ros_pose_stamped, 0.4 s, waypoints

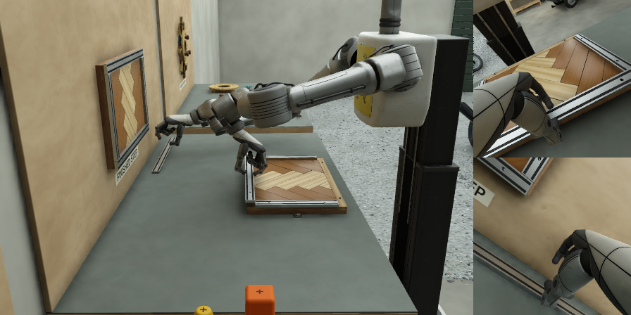R 841 -263 55, 50 1 -87, 87 2 50, 21, tips 15 25 122, 17 76 123, 7 47 80, -11 43 71. L 507 98 47, 14 23 -96, 99 -3 14, 11, tips 17 -32 123, 18 -69 124, 7 -48 67, -11 -46 60. Base. Camera 533 1484 579, 1 -95 -32, -100 0 -2
right_pose: {position: {x: 0.8411, y: -0.2628, z: 0.0552}, orientation: {x: 0.674, y: 0.692, z: 0.185, w: 0.179}}
right_gripper: {position: 0.0206}
right_thumb: {thumb_x: 0.0155, thumb_y: 0.0251, thumb_z: 0.1224}
right_index: {index_x: 0.0175, index_y: 0.0765, index_z: 0.1235}
right_middle: {middle_x: 0.0070, middle_y: 0.0475, middle_z: 0.0800}
right_ring: {ring_x: -0.0107, ring_y: 0.0433, ring_z: 0.0710}
left_pose: {position: {x: 0.5066, y: 0.0977, z: 0.0465}, orientation: {x: -0.705, y: -0.696, z: -0.133, w: 0.035}}
left_gripper: {position: 0.0108}
left_thumb: {thumb_x: 0.0166, thumb_y: -0.0318, thumb_z: 0.1225}
left_index: {index_x: 0.0183, index_y: -0.0693, index_z: 0.1236}
left_middle: {middle_x: 0.0071, middle_y: -0.0483, middle_z: 0.0674}
left_ring: {ring_x: -0.0107, ring_y: -0.0463, ring_z: 0.0601}
base: {forward: 0.0000, left: 0.0000, turn_left: 0.000}

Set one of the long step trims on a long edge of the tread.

right_pose: {position: {x: 0.8411, y: -0.2629, z: 0.0552}, orientation: {x: 0.674, y: 0.692, z: 0.185, w: 0.179}}
right_gripper: {position: 0.0203}
right_thumb: {thumb_x: 0.0154, thumb_y: 0.0251, thumb_z: 0.1225}
right_index: {index_x: 0.0177, index_y: 0.0764, index_z: 0.1235}
right_middle: {middle_x: 0.0070, middle_y: 0.0470, middle_z: 0.0796}
right_ring: {ring_x: -0.0107, ring_y: 0.0433, ring_z: 0.0711}
left_pose: {position: {x: 0.5058, y: 0.0978, z: 0.0392}, orientation: {x: -0.705, y: -0.696, z: -0.130, w: 0.037}}
left_gripper: {position: 0.0000}
left_thumb: {thumb_x: 0.0175, thumb_y: -0.0457, thumb_z: 0.1173}
left_index: {index_x: 0.0201, index_y: -0.0579, index_z: 0.1188}
left_middle: {middle_x: 0.0071, middle_y: -0.0483, middle_z: 0.0678}
left_ring: {ring_x: -0.0107, ring_y: -0.0461, ring_z: 0.0603}
base: {forward: -0.0002, left: -0.0001, turn_left: 0.000}
